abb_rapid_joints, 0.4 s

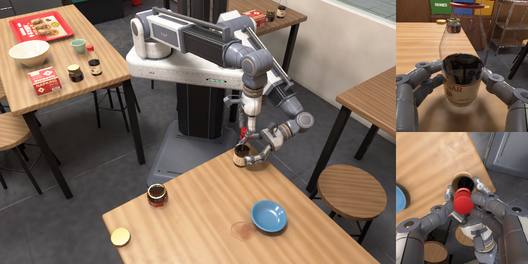R joints -46 101 202 0 -100 -150, 477 271 171, 0 0 -100, -96 -28 0, 21, tips 0 -19 145, 12 20 146, -12 18 146. L joints 46 66 36 71 -94 -27, 471 275 52, 54 -80 -26, -83 -56 0, 49, tips 0 33 145, 12 -33 146, -12 -32 147. Torso joints 538. Camera 1202 253 833, -71 -14 -69, -20 98 1
T_ROB_R: MoveAbsJ [-46.0,100.5,202.0,0.0,-100.2,-150.4], vmax, fine, tool0;
T_ROB_R: g_MoveTo 21.0;
T_ROB_R: Set_thumb [0.0,-18.9,145.3];
T_ROB_R: Set_index [11.5,19.9,146.3];
T_ROB_R: Set_middle [-11.5,18.4,146.4];
T_ROB_L: MoveAbsJ [46.1,66.0,35.6,71.2,-94.4,-26.6], vmax, fine, tool0;
T_ROB_L: g_MoveTo 48.8;
T_ROB_L: Set_thumb [0.0,33.5,145.4];
T_ROB_L: Set_index [11.5,-32.5,146.4];
T_ROB_L: Set_middle [-11.5,-32.2,146.5];
Set_torso [537.6];

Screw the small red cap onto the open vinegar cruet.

T_ROB_R: MoveAbsJ [-46.0,99.6,200.0,0.0,-99.2,-150.4], vmax, fine, tool0;
T_ROB_R: g_MoveTo 5.5;
T_ROB_R: Set_thumb [0.0,-9.7,142.2];
T_ROB_R: Set_index [11.5,11.7,143.5];
T_ROB_R: Set_middle [-11.5,10.8,143.8];
T_ROB_L: g_MoveTo 34.0;
T_ROB_L: Set_thumb [0.0,18.9,142.3];
T_ROB_L: Set_index [11.5,-20.7,144.3];
T_ROB_L: Set_middle [-11.5,-20.3,144.4];
